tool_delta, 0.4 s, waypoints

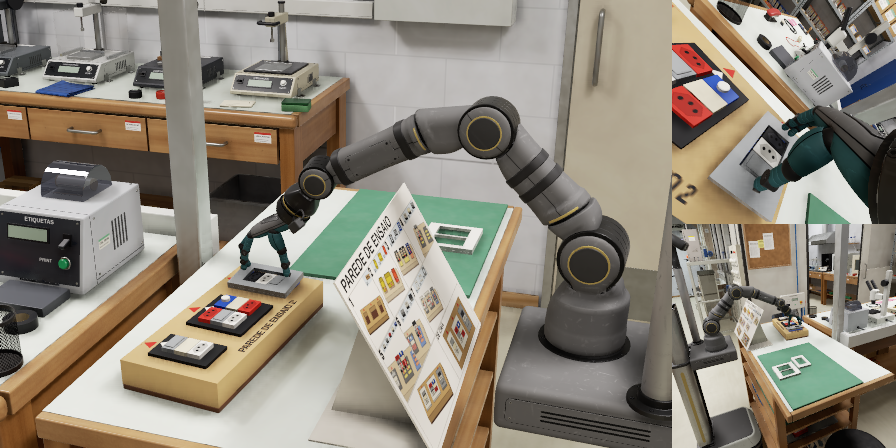R -134 700 1508, -1 100 1, -92 -1 40, 74, tips 13 -4 105, 18 83 106, 3 83 105. Base. Camera 793, 0 38 93, 100 0 0

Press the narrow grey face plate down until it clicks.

R504500505501487501499t500500500i500500500m500500500 B500501500
